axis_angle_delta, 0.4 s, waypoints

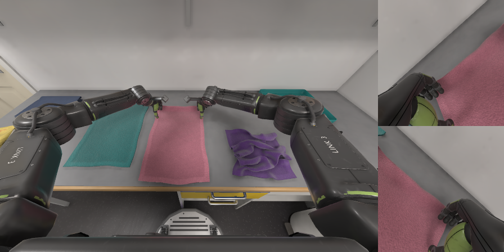R 657 -67 831, 1 1 -100, 100 10 1, 54, tips 15 12 124, 21 81 126, 4 81 125, -13 82 122, -28 84 109. L 659 181 833, 1 -1 -100, -100 10 -1, 54, tips 15 -12 124, 21 -81 125, 4 -81 125, -13 -82 122, -28 -84 109. Base. Head 0 49. Camera 103 1 1345, 66 0 -75, 0 -100 0

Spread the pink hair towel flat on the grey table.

right position: 0.0 0.1 -1.4; gripper: 5.4; thumb: 0.0 0.0 0.0; index: 0.0 0.0 0.0; middle: 0.0 0.0 0.0; ring: 0.0 0.0 0.0; little: 0.0 0.0 0.0
left position: 0.0 0.0 -1.4; rotation: 0.41 -0.90 0.14 0.1; gripper: 5.4; thumb: 0.0 0.0 0.0; index: 0.0 0.0 0.0; middle: 0.0 0.0 0.0; ring: 0.0 0.0 0.0; little: 0.0 0.0 0.0
head: 0.1 0.0
